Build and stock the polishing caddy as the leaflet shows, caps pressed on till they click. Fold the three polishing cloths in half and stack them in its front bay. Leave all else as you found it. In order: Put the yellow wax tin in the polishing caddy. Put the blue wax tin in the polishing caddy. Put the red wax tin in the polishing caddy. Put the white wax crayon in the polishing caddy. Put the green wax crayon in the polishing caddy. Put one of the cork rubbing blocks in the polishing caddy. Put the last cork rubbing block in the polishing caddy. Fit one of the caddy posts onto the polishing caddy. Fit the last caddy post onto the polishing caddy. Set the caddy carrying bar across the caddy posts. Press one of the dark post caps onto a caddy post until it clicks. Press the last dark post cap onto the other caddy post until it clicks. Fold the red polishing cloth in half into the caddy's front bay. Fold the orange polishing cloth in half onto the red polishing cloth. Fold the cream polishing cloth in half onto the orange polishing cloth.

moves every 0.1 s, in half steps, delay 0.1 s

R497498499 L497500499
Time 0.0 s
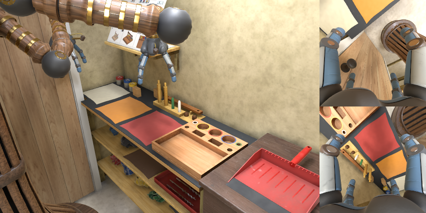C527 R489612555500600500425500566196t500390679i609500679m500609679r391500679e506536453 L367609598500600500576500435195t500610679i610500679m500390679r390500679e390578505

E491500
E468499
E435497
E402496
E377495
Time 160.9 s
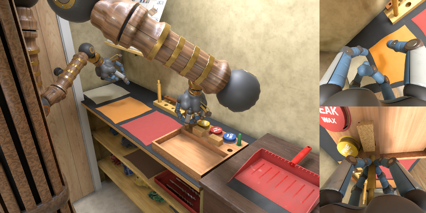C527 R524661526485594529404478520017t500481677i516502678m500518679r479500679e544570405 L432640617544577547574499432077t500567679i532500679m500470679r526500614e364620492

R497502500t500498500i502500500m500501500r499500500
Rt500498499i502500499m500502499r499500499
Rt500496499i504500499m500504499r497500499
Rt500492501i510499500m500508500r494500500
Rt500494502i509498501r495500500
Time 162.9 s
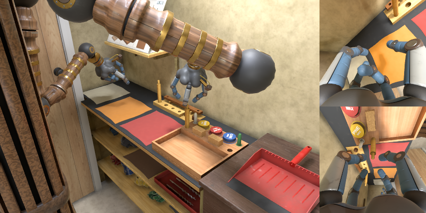C527 R523630529485594530404478520055t500463679i537500679m500537679r463500679e551558405 L432640617544576547574499432077t500567679i532500679m500470679r526500614e364619492

R488490571507504507500
R489502577510506510500
R489504577513508509500
R484510576513506507500
R480518571512504505500e482522552
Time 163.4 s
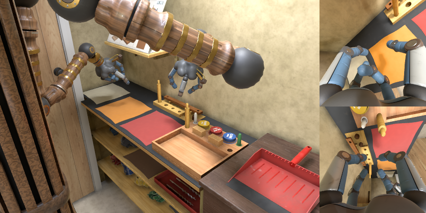C527 R520628549479590537407469522055t500463679i537500679m500537679r463500679e550560418 L432640617544577547574499432077t500567679i532500679m500470679r526500614e364620492

R477530566512504505500
R478542562510504504500
R478550556510504504500
R478554553509504503500
R476556552507504501500
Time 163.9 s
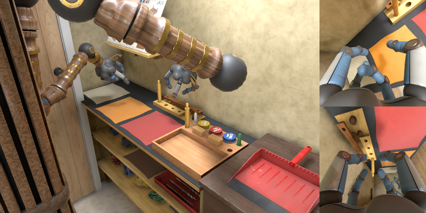C527 R514639567475586545410463522055t500463679i537500679m500537679r463500679e543568431 L432640617544577547574499432077t500567679i532500679m500470679r526500614e364620492

R474554552507502501500e471524546
R472550553e471516552
R468546555504502498500e467514559
R465540558
R462536558
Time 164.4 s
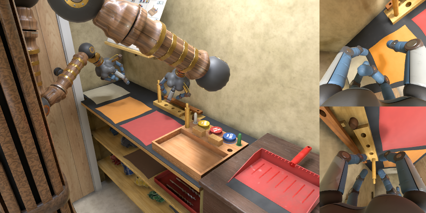C527 R507652583475584548411461522055t500463679i537500679m500537679r463500679e535573445 L432640617544577547574499432077t500567679i532500679m500470679r526500614e364620492

R464530551
R468526544
R473520535
R480514528
R486508517
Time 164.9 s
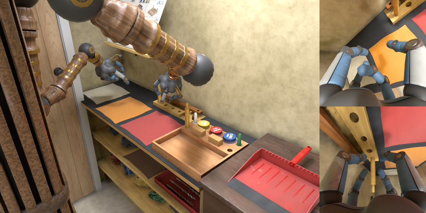C527 R498660596475584548411461522055t500463679i537500679m500537679r463500679e526575460 L432640617544577547574499432077t500567679i532500679m500470679r526500614e364620492

R490504510
R494500503
hold
R500498497
hold
hold
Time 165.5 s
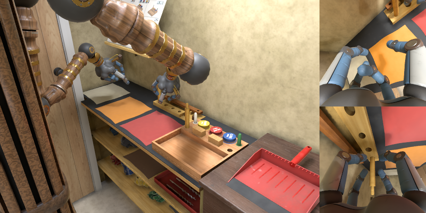C527 R496661599476584549410461522055t500463679i537500679m500537679r463500679e523575464 L432640617544577547574499432077t500567679i532500679m500470679r526500614e364620492

hold
R501498496
hold
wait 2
R493500510t500502499i498500499m500498499r502500499e494490519
R487502520t500505498i493500497m500493497r507500497
